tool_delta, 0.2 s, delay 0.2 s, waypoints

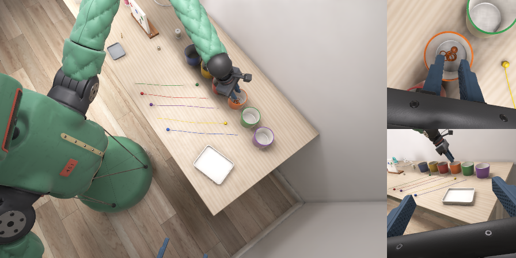R -33 756 -126, 35 7 93, 94 -4 -35, 110. L 167 884 442, 42 91 -8, -50 16 -85, 22. Camera 1781, -1 95 31, 100 1 0

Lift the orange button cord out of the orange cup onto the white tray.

R500500500500500500500 L496499539481480510500
